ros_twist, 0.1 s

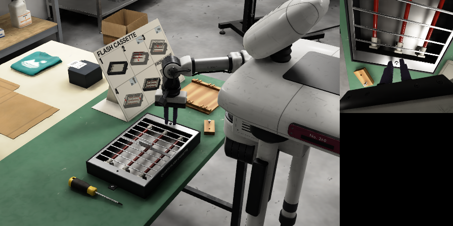R 604 -129 64, 1 0 -100, 89 46 1, 18. Base. Camera -221 1034 1020, 49 -68 -54, -81 -58 0

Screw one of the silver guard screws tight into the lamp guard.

twist: {linear: {x: 0.001, y: 0.000, z: -0.006}, angular: {x: 0.01, y: 0.00, z: 2.03}}
gripper: {position: 0.018}
cmd_vel: {linear: {x: 0.000, y: 0.000}, angular: {z: 0.00}}
